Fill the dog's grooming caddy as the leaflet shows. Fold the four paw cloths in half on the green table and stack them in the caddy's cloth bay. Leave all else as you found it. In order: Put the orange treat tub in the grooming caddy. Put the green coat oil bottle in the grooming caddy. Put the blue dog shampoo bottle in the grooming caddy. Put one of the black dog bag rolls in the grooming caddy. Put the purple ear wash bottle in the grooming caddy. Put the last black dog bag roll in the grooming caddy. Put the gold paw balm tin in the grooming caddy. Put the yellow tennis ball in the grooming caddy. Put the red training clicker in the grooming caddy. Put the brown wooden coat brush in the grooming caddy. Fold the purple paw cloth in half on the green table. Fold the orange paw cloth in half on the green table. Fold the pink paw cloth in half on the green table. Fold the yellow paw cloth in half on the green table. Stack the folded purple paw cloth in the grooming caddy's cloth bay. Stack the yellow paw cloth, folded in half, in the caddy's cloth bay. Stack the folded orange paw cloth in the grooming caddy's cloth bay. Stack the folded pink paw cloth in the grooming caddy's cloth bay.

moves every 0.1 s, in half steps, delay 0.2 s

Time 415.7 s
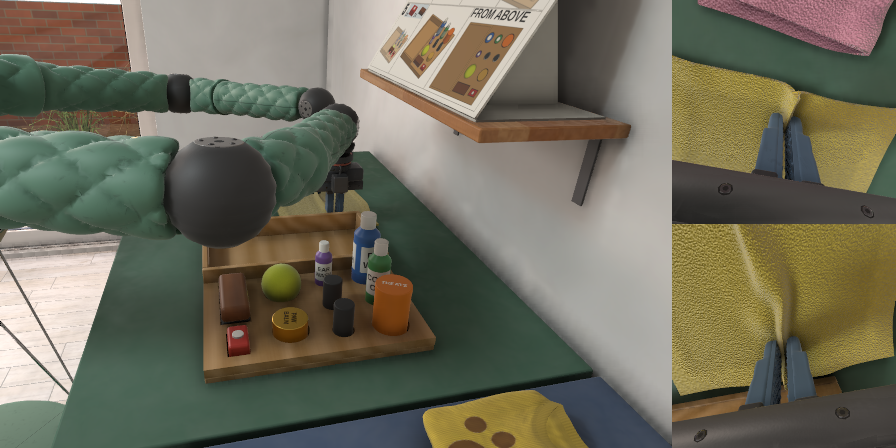C526 R504613485500600501597500525007e470546363 L492614527500600500596500526004e387567596

hold
hold
L499504498
hold
hold
hold
L499506498
hold
hold
L499504498
hold
hold
L499506498
hold
hold
L499504498
hold
L499506498
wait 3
L499504498
hold
hold
R493502497 L497502499
R490498495 L493498497
R484490494 L488490496
R479482492 L481480496
R473472491 L472468494
R469462491500500500490 L469462491
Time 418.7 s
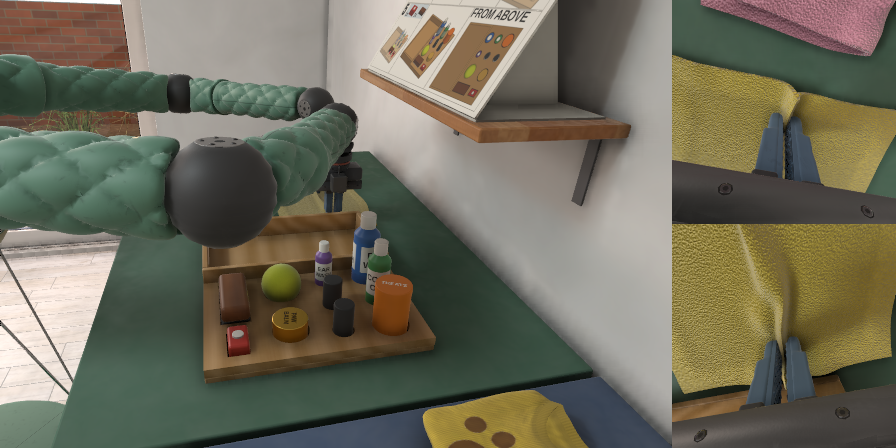C526 R503612484500600500597500526006e470545361 L491613527500600500596500526004e386566597

R469458491 L469460491
R469460491 L470460493
R469462491 L469460491
R470462493 L469462491
